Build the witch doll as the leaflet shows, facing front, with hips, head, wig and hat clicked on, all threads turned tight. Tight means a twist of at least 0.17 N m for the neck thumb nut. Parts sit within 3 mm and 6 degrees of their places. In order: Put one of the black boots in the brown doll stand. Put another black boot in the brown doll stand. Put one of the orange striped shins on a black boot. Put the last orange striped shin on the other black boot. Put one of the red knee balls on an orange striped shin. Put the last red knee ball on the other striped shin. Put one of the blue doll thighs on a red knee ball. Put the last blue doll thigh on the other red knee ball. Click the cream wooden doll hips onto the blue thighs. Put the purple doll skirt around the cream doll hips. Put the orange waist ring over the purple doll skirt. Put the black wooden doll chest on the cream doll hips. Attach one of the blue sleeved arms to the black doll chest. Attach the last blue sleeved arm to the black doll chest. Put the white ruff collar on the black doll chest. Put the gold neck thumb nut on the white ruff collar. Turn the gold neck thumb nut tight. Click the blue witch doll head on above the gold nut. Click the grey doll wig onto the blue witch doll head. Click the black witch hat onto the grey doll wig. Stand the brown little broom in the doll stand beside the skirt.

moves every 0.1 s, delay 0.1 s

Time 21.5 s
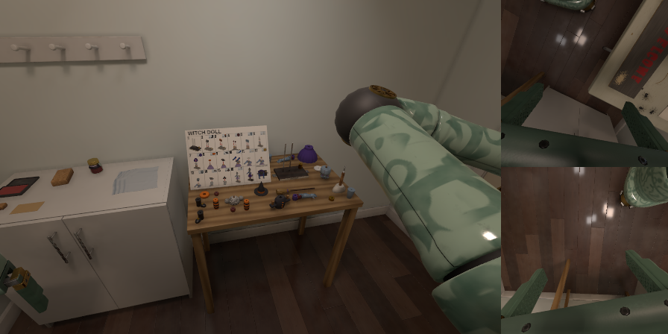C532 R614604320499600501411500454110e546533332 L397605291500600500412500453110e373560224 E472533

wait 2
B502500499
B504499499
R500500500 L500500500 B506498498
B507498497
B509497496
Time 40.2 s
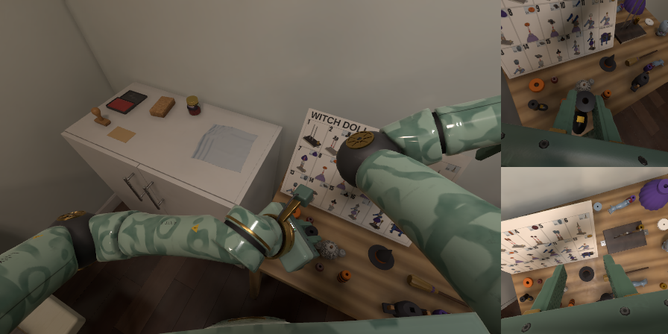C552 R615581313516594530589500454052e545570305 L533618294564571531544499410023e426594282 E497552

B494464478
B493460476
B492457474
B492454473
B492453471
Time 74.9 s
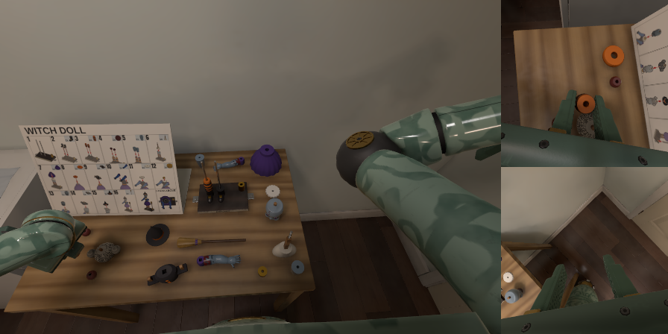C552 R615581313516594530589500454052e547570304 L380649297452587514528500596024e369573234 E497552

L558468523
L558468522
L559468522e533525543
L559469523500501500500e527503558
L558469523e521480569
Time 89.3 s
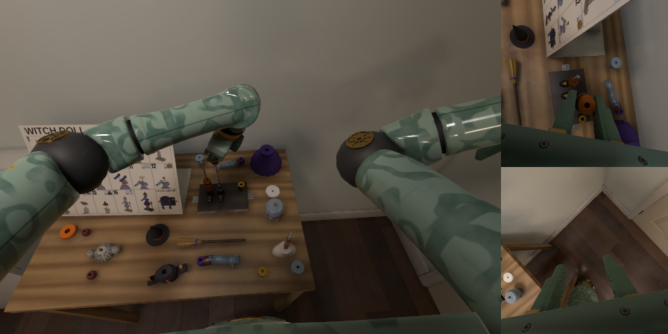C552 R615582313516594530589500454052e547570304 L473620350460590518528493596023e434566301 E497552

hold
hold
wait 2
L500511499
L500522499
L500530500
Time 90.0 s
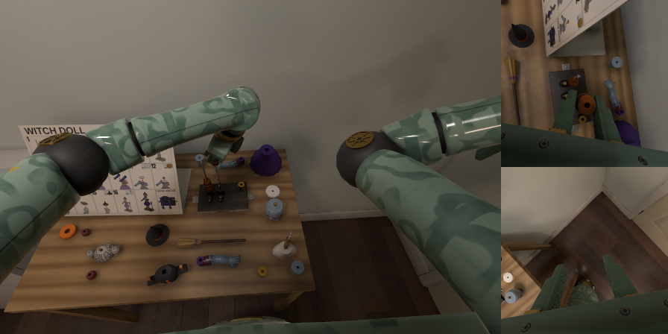C552 R615582313516594530589500454052e547570304 L473622350460590518528493596023e434568300 E497552

L500533500
L501535499
L501535499501500500500
L500534500
L500533500
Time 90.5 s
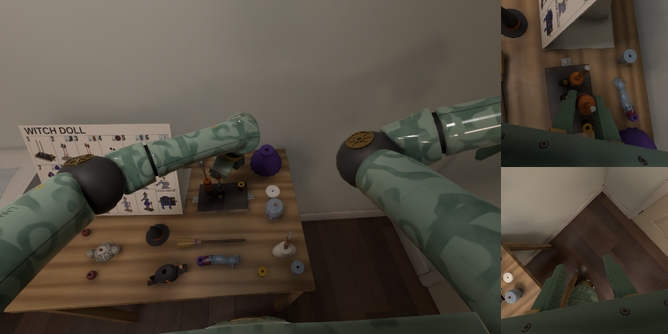C552 R615581313516594530589500454052e547570304 L473639350460590518528493596023e439576297 E497552

L501530500
L501524500
L500514500
L500505500501500500514
hold
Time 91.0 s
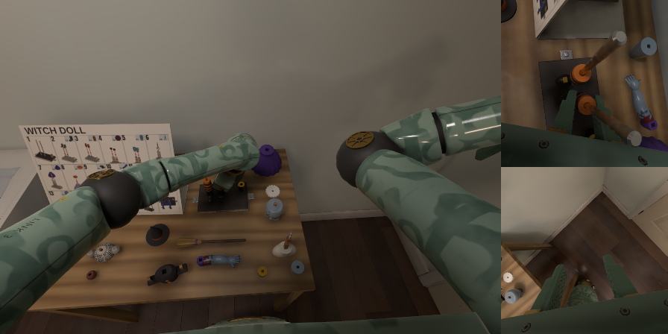C552 R615581313516594530589500454052e547570304 L473653350460590518528493596023e444581294 E497552

L500499499500500500500
hold
hold
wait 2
L511491497
L521483492
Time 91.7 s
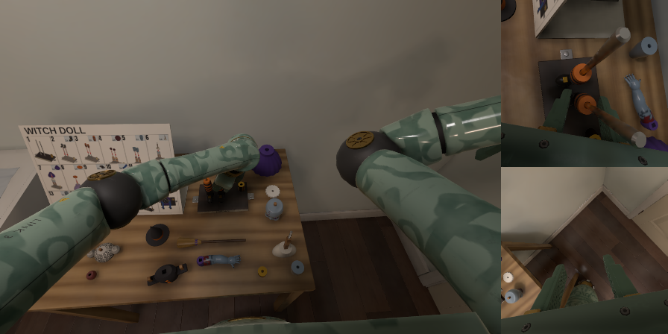C552 R615582313516594530589500454052e547570304 L473653349460590519528493596037e444581294 E497552

L527476483499504499500
L522475474499508499500
L498487464498515499500e463504498
L471503457497520499503
L455512454496523499500
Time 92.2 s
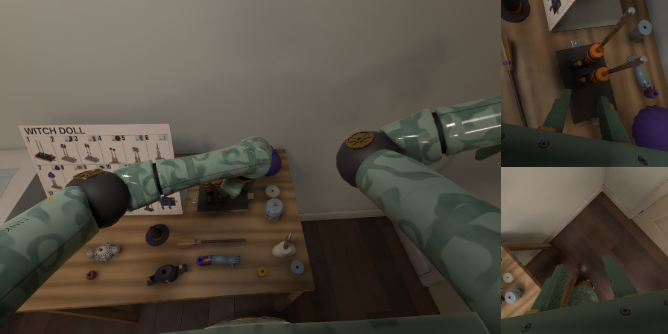C552 R615582313516594530589500454052e546570304 L479644337464591523543493590037e438581294 E497552

L452513454497523500500
L451511457498521501500
L449510460498520501500
L445509464498518501500
L442509467499516501500
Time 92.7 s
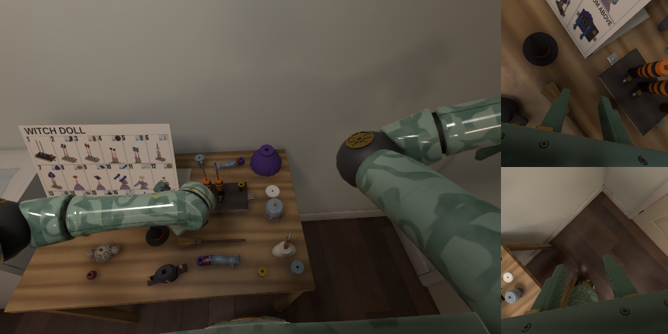C552 R615582313516594530589500454052e547570304 L457649318475591532571496570040e403583282 E497552

L442508470499514501500
L442506472500512501500
L441506474500512501500
L441506474500512501500
L441506474501512501500
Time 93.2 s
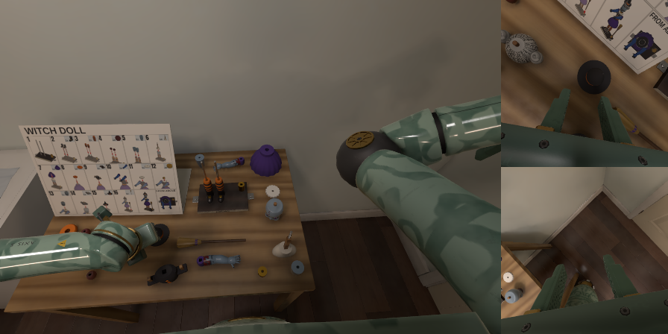C552 R615582313516594530589500454052e547570304 L423653301482591537588498547040e376572259 E497552

L442506474501512501503
L444505475501512501500
L447504477501511501500
L458504480501509501500
L470503486501506501500
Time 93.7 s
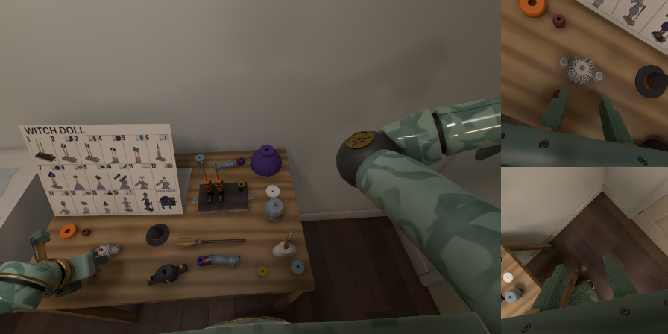C552 R615582313516594530589500454052e547570304 L397655290488590541596499529043e363555236 E497552

L485502493501503501500
L495500498
L499499500500500500500
L500499500
hold
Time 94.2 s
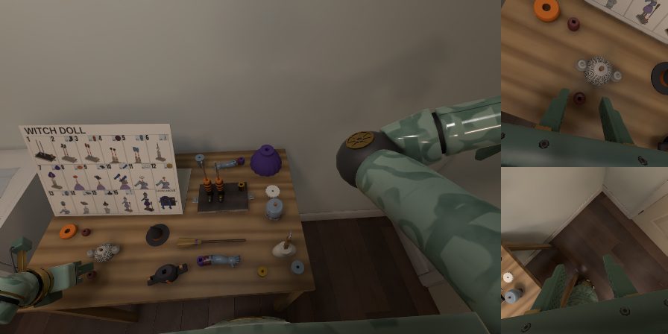C552 R615582313516594530589500454052e547570304 L388656286490590543597500523043e362550231 E497552

L500502500
L500510500
L499519500
L499525500
L499527500
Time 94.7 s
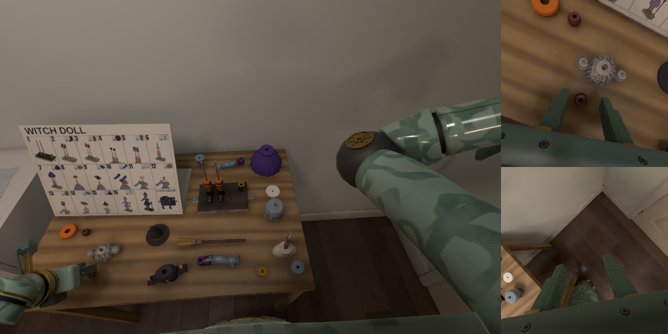C552 R615582313516594530589500454052e547570304 L388662286490590543597500523043e362553233 E497552

L500524499
L500519500
L500511500
hold
hold
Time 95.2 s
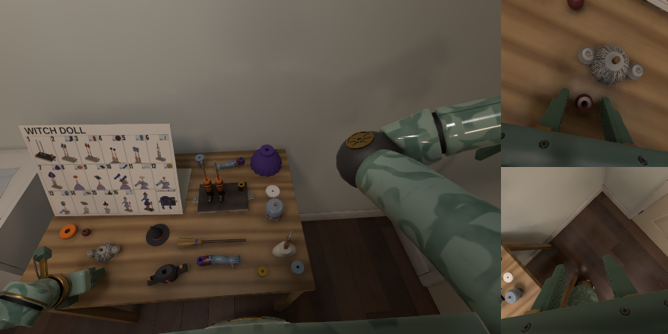C552 R615582313516594530589500454052e547570304 L388671286490590543597500523043e365561237 E497552

L500501499500500500460
L500501499500500500460
L500501499500500499460
L501501500500500499490
L501501500500500499490
L501501500500500500490
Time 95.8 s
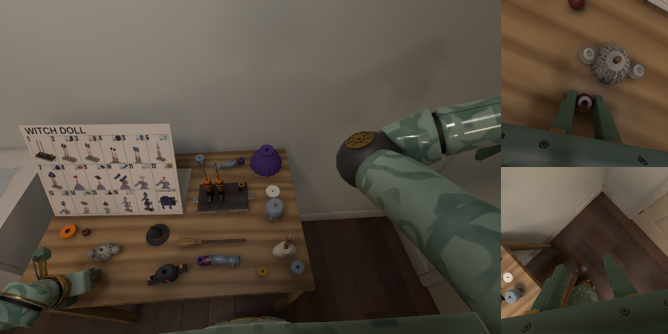C552 R615582313516594530589500454052e547570304 L388671286489590543597500523024e365561237 E497552

hold
hold
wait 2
L503487502
L507473505500501499500
L520464516500503500500
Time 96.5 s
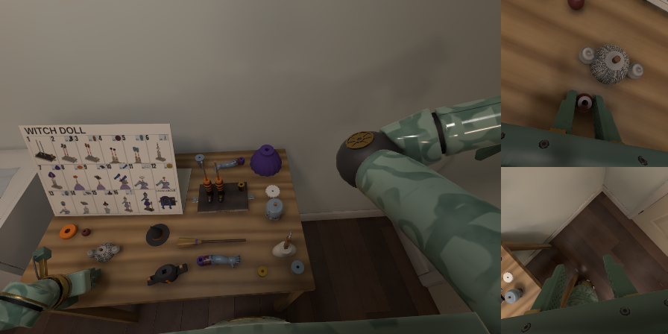C552 R615582313516594530589500454052e547570304 L388670286490590543597500523024e364560237 E497552

L534465527500505500500
L544468535500506500500e503501522
L548471538500506500500
L549472539500506500500
L550472538500507500500
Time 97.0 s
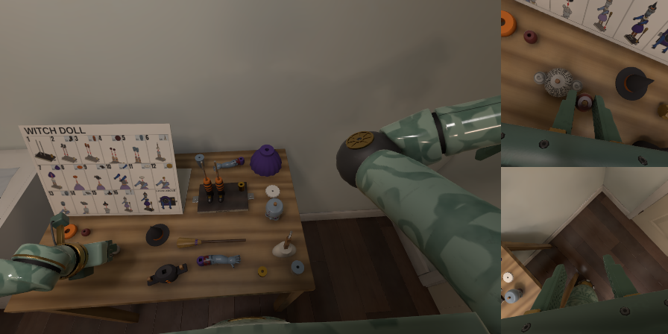C552 R615581313516594530589500454052e547570304 L406652300493590544599500515024e365557243 E497552

L550471539500507500500
L550471539500507500500
L549472538500507500500
L549472538500507500500
L549472538501506500500
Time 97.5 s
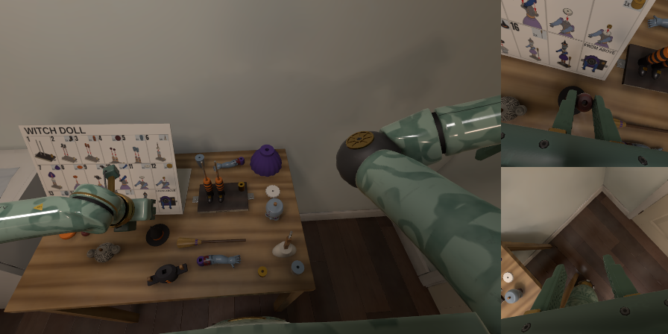C552 R615581313516594530589500454052e547570304 L432638320499590544600500503024e374561264 E497552

L549472538501506500500
L548472537501506500500
L545474535500506500500
L536479528500505500500e530489528
L525485519500504500500
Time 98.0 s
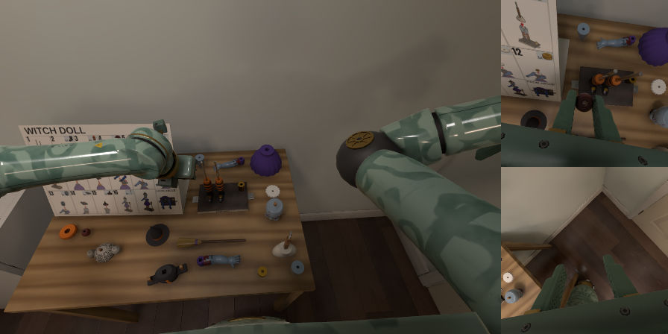C552 R615581313516594530589500454052e547570304 L457624340503590544600500492024e392559286 E497552

L513491510501502499500
hold
hold
L500500499500500500500
L500500501
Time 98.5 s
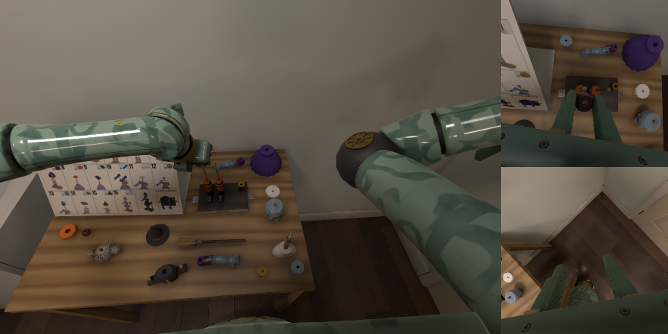C552 R615582313516594530589500454052e547570304 L464620345506590544599499489024e397557291 E497552

L501503508
L502505515
L502507513
L501508506
L500509501
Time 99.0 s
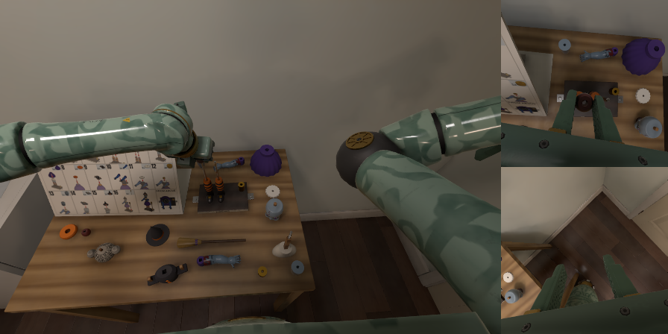C552 R615582313516594530589500454052e547570304 L465622350505590544599500489024e400558292 E497552

L500508499
L500506499
hold
hold
hold
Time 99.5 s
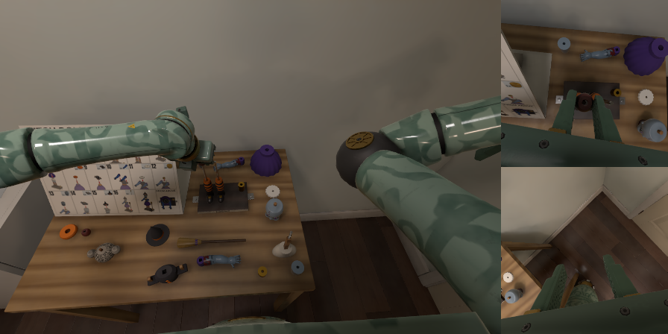C552 R615582313516594530589500454052e547570304 L465626350505590544599500489024e401560292 E497552

hold
L500512500
L500526500
L500535499
L500537499
L501534499
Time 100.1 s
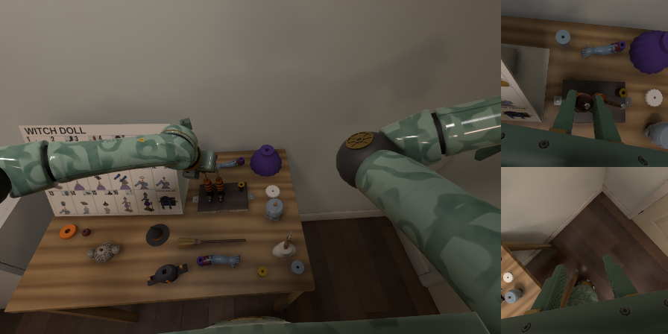C552 R615582313516594530589500454052e547570304 L465637350505590544599500489023e402565291 E497552

L501528500
L501516499
L501506499500500500514
hold
hold
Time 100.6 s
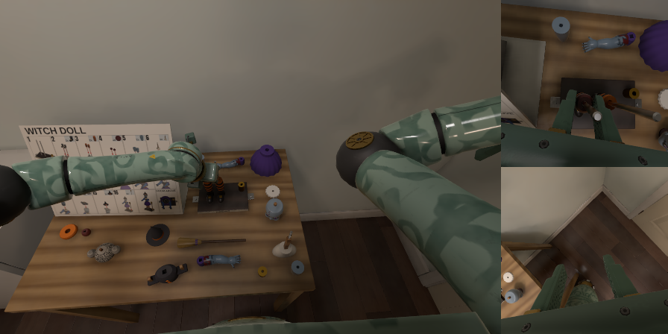C552 R615582313516594530589500454052e547570304 L465646350505590544599500489024e405571290 E497552

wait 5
L499499500
hold
hold
hold
L499491489
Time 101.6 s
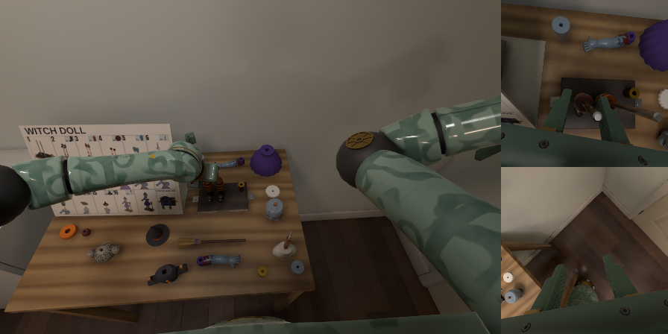C552 R615582313516594530589500454052e547570304 L465647350505590544599500489036e405571290 E497552

L496482476
L488476464499496499500
L477477459497491500500
L459490466495482500500
L442506477494473501503
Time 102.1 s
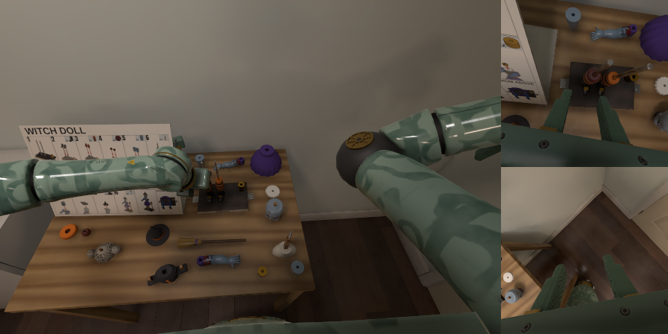C552 R615582313516594530589500454052e547570304 L460638338503590543600499494036e395568286 E497552

L433515483494467501500
L431516485495466502500
L431516486497466503500
L432516486499466505500
L432515485500466506500e485496483
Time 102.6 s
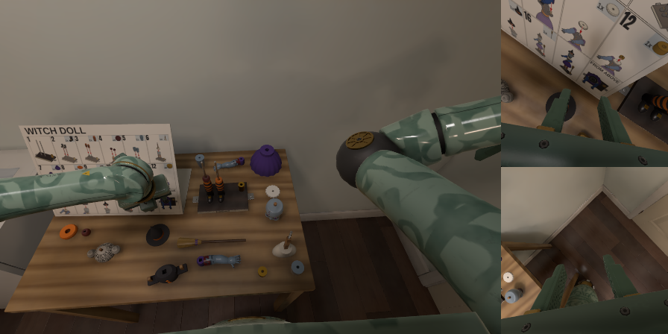C552 R615582313516594530589500454052e547570304 L431643329483593532591502542039e382566274 E497552

L432515485502467506500e488497485
L432514486504468507503
L433514485505468508500
L436514486507469509500
L440513487508472509500
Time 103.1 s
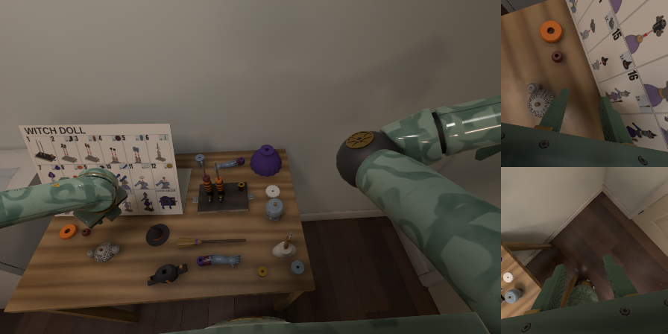C552 R615582313516594530589500454052e547570304 L391651321456588516545507589042e376565265 E497552

L452510489507478508500
L466506492505485506500
L483502496503492503500
L495500499
L500500500
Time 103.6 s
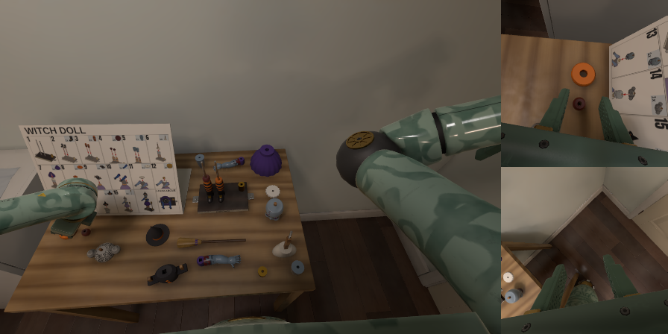C552 R615582313516594530589500454052e547570304 L369656316442581507511500599042e375567262 E497552

hold
L500501500
L500509500
L500519499
L500525499
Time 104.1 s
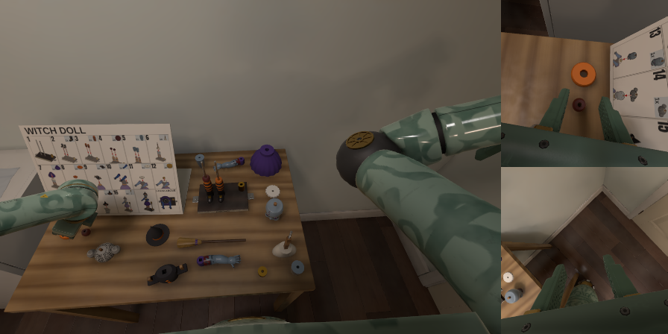C552 R615582313516594530589500454052e547570304 L369657316442581507511500599042e375568262 E497552

L500525500
L501523500
L501519499e509509507
L500510500
L500503501
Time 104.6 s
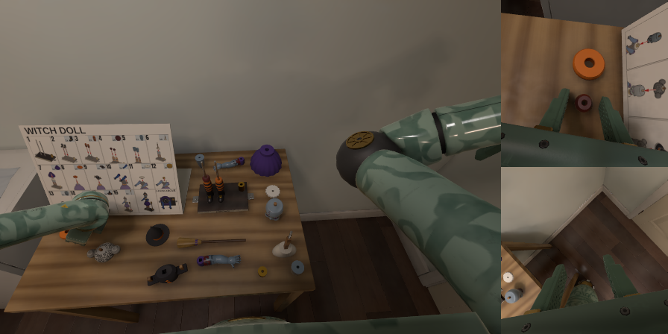C552 R615582313516594530589500454052e547570304 L369671316442581507511500599042e380575265 E497552

hold
hold
L500500499500500500460
L500500499500500500460
L500499500500500500468
hold
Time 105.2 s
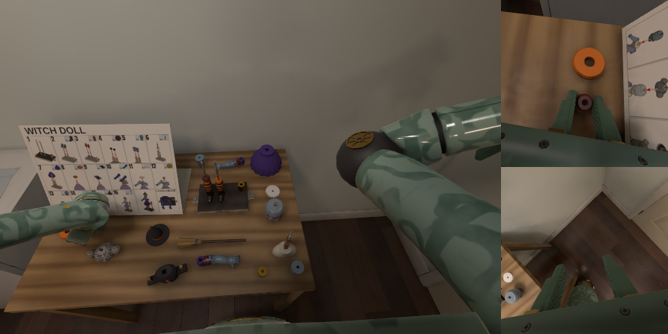C552 R615582313516594530589500454052e547570304 L369671316442581507511500599024e381575266 E497552

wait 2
L501487500
L505474502500501500500
L521465507500502500500
L537464512500504500500
L548466516500505501500
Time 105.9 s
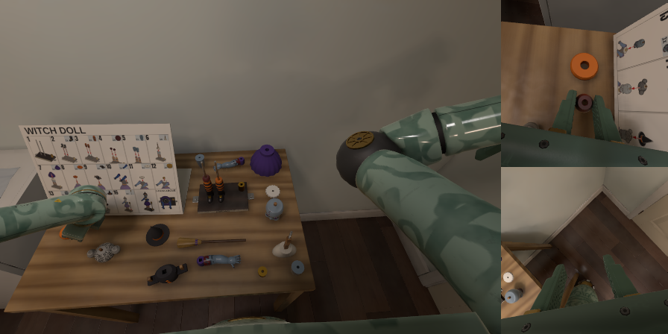C552 R615581313516594530589500454052e547570304 L373662317442581508513500599024e378571265 E497552

L553469518500506501500
L555470519500506500500
L556470519500506500500e520496528
L556470519499506500500
L555470519499507500500
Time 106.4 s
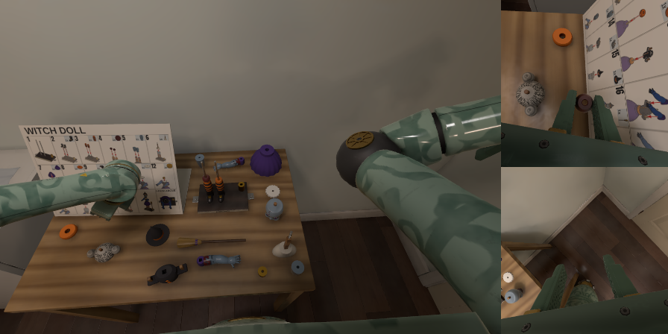C552 R615582313516594530589500454052e547570304 L397647325443581514522499598024e384569275 E497552

L555470519500507500500
L555470518500506500500
L555470518500506500500
L555470519500506500500
L554471519500506500500
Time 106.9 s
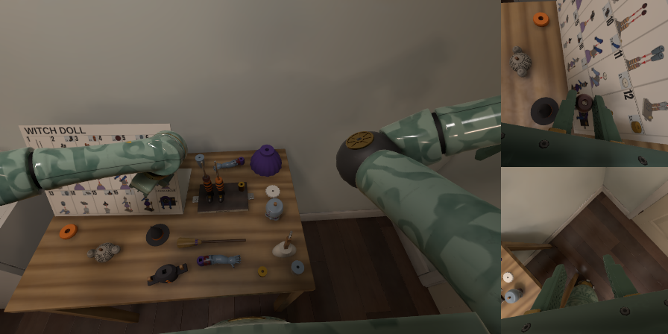C552 R615582313516594530589500454052e547570304 L429630336445581520534500594024e400565290 E497552

L555472518500506500500
L557477516501506500500
L560484514501505500500
L560495510
L557504506
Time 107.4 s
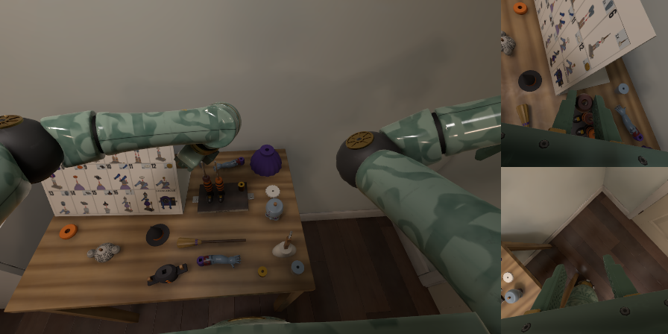C552 R615582313516594530589500454052e547570304 L459617345447581526544500590024e424559302 E497552

L545508503
L532506501
L516503501
L505502500
hold
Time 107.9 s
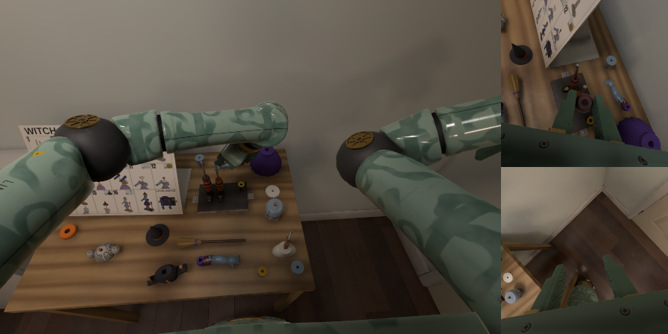C552 R615582313516594530589500454052e547570304 L479619347447581526544500590024e445561303 E497552

L499500499500501500500
hold
hold
L491501504
L484503508
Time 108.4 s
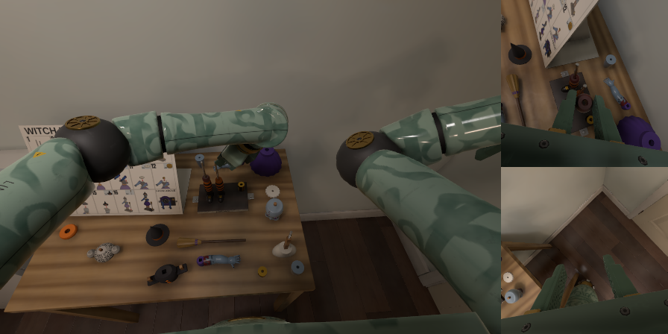C552 R615582313516594530589500454052e547570304 L479620347447581527545500589024e444561303 E497552

L483504508
L488504505
L493505502
L498507501
L500507500
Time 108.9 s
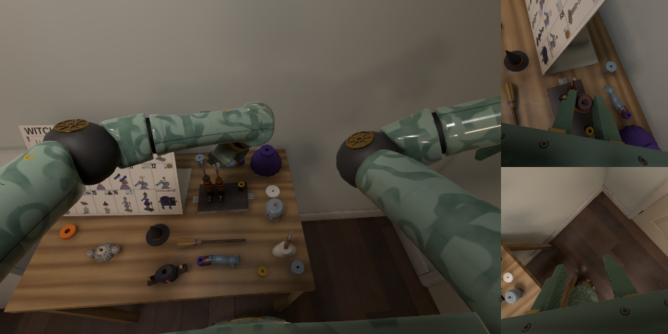C552 R615582313516594530589500454052e547570304 L473622350447581527545500589024e440563302 E497552

L500507499
L500505499
L500504500
hold
hold
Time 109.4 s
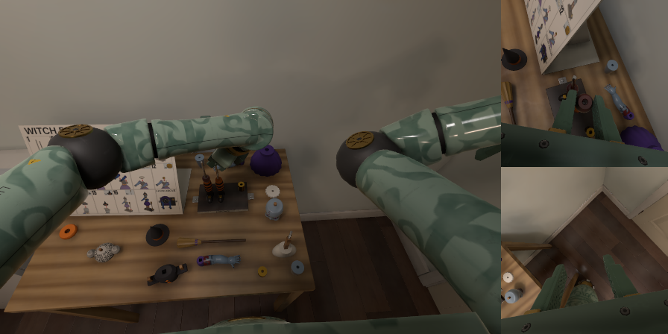C552 R615582313516594530589500454052e547570304 L473625350447581526545500589024e440564302 E497552

L500512500
L500526500
L500536500
L500537500
L501534500
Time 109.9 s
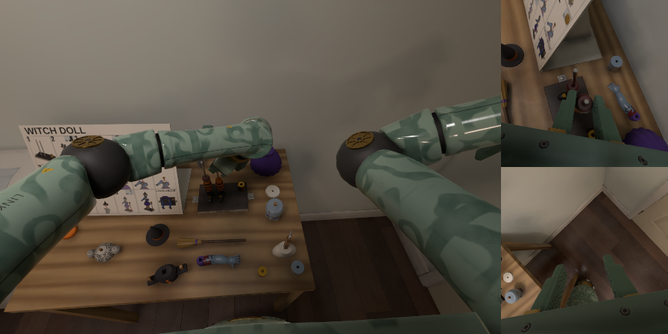C552 R615582313516594530589500454052e547570304 L473634350447581526545500590023e443569300 E497552

L501528500
L501516500
L501506500500500499514
hold
hold
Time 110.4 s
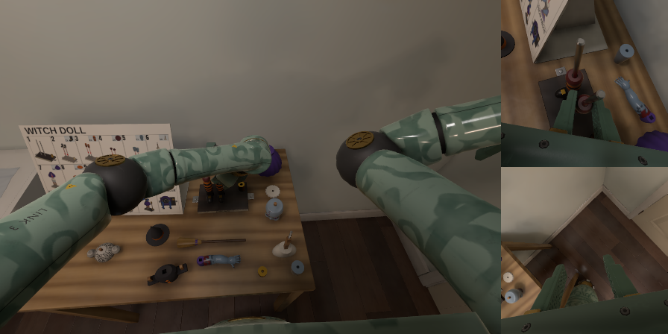C552 R615582313516594530589500454052e547570304 L473646350447580526545500589022e447575297 E497552

hold
hold
hold
L509491495
L519481489500501500503
L525469481499503499500
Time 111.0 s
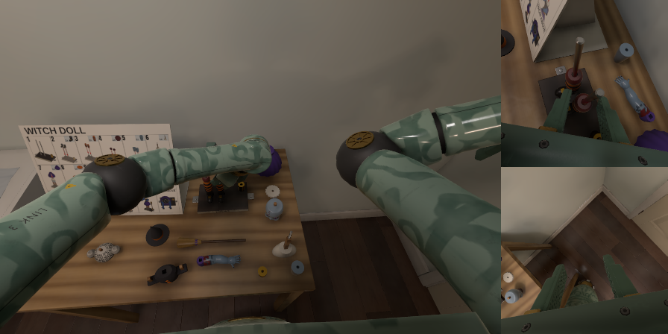C552 R615582313516594530589500454052e547570304 L473646350447581526545500590036e447575297 E497552

L521461476496507498507
L496458477493515497500
L469460478490523495506
L452462480489526494500
L447465480490525495504
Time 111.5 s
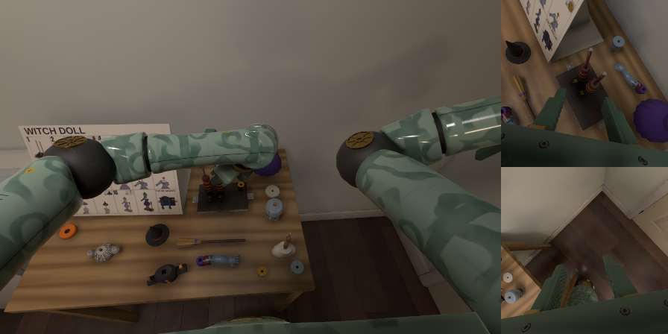C552 R615582313516594530589500454052e546570304 L476626339458586530563504578051e432567300 E497552

L445468482492523496500
L444473483494520497503
L440477485496518497500
L438480487497515497503
L437481488498514498500
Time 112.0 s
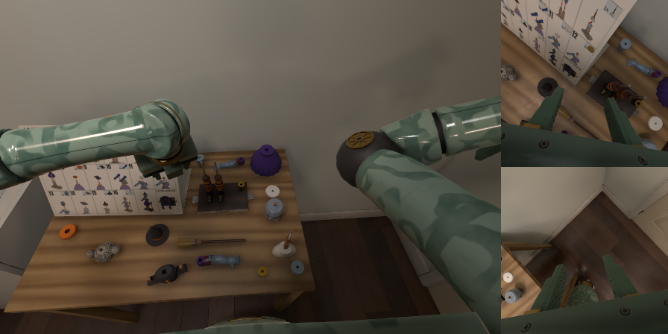C552 R615582313516594530589500454052e547570304 L448610331478592532589505546058e393561287 E497552

L438481488498514498503
L438481488498514498500
L438481488499514498503
L441482488500513498500
L445483489500513498500
